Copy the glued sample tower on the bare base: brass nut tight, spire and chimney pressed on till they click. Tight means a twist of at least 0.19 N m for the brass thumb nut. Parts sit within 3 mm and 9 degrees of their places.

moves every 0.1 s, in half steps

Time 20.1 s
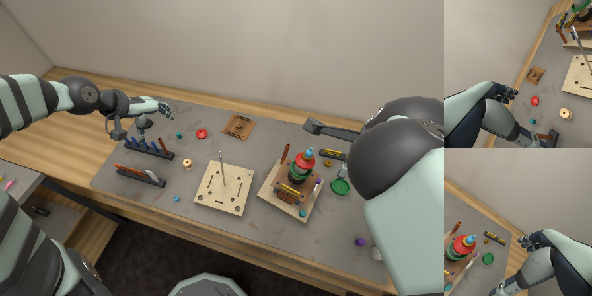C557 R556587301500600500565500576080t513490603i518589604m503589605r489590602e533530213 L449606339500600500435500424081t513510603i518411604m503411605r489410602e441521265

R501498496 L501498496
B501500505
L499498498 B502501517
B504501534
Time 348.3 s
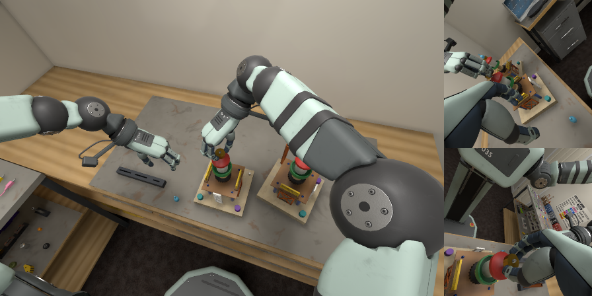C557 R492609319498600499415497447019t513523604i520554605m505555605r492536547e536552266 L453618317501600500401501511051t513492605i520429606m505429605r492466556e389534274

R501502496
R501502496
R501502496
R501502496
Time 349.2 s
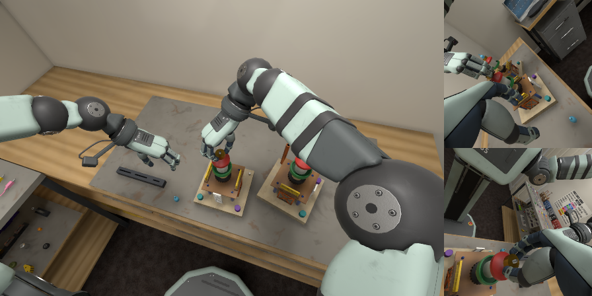C557 R492610319499600499412498453019t512522604i520554605m505555605r492536547e537551265 L453618317501600500401501511051t513492605i520429606m505429605r492466556e389534274

R501500496501536502500
R501500496500538500500
R501500498500538500500
R501500498500538500500
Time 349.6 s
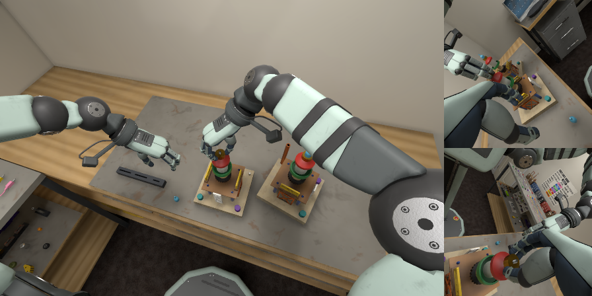C557 R492610319498600499402498478019t512522604i521553605m505555605r492536547e544549261 L453618317501600500401501511051t513492605i520429606m505429605r492466556e389534274

R501500496502538499500e533500484
R501500498502538499500
R501500498500538500500t504511498i499496499
R501500496500538500500
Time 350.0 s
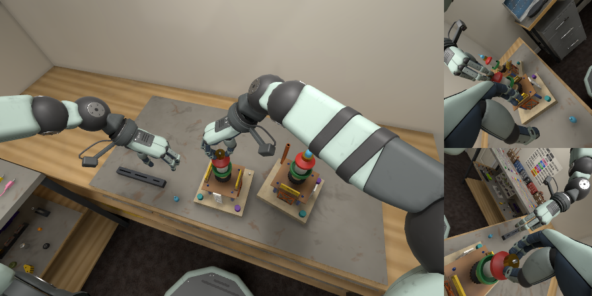C557 R492610319498600500400498506019t512523604i521553605m505555605r492536547e550549257 L453618317501600500401501511051t513492605i520429606m505429605r492466556e389534275

R501502496500536500500
R501502496501532502500
R501502496501526502500
R501502496500516500500
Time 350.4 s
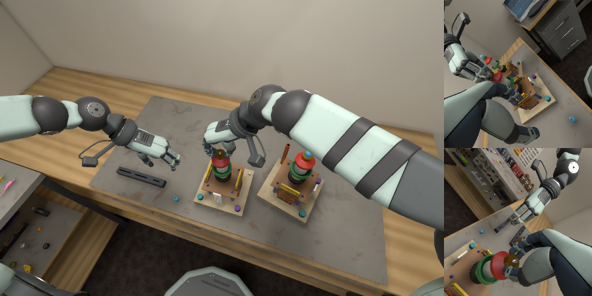C557 R492610319498600501404498529019t513523604i521554605m505556605r492536547e554548254 L453618317501600500401501511051t513492605i520429606m505429605r492466556e389534275

hold
hold
R501502496500508500500
R501500496500518500500
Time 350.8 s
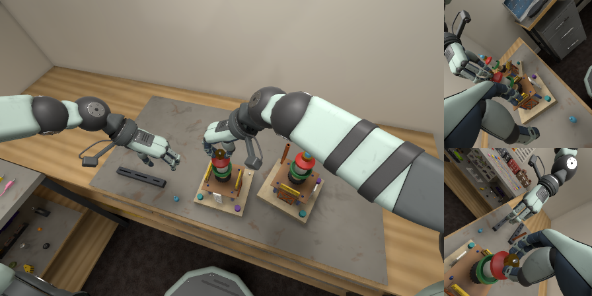C557 R492610319498600501406498534019t513523604i521554605m505556605r492536547e554548253 L453618317501600500401501511051t513492605i520429606m505429605r492466556e389534275

R501500496500528500500
R501502496500534500500
R501502498500536500500
R501500498500534500500
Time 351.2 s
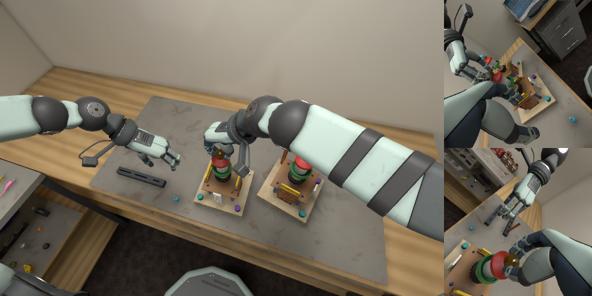C557 R492610319498600501416498554019t513523604i521554605m505556605r492536547e555546251 L453618317501600500401501511051t513492605i520429606m505429605r492466556e389534275

R501500498500536500500
R501500498500536500500
R501500498500536500500
R501500498500536500500
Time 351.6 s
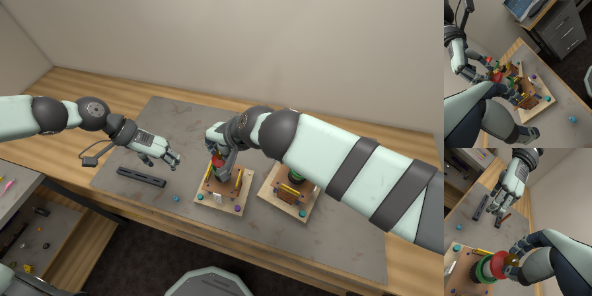C557 R492610319498600501433498574019t514523604i521554605m505556605r492536547e554544249 L453618317501600500401501511051t513492605i520429606m505429605r492466556e389534275

R501500498500536500500e488494501
R501500498500536500500
R499500498500536500500
R499500498500536500500t501508498
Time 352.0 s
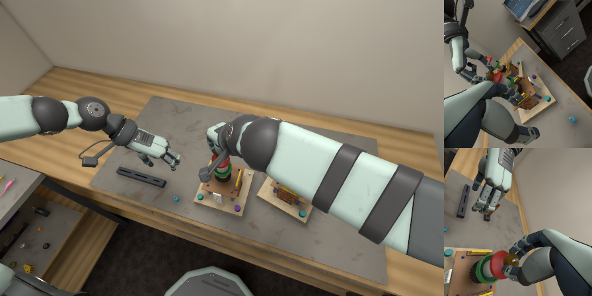C557 R492610319499600501454498589019t514523604i521554605m505556605r492536547e551541249 L453618317501600500401501511051t513492605i520429606m505429605r492466556e389534275

R499500498500536500500t501507498m500495499
R502500499502536499500t501509498
R502500499502536499500
R502500499500536500500t501511497
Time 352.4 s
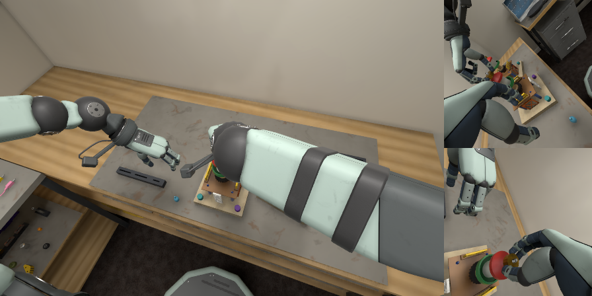C557 R492610319499600502479498598019t514523604i521554605m505555605r492536547e545538249 L453618317501600500401501511051t513492605i520429606m505429605r492466556e389534275

R502502499500534500500 L501500498
R502502499500534500500
R502500499500536500500
R502500499500536500500
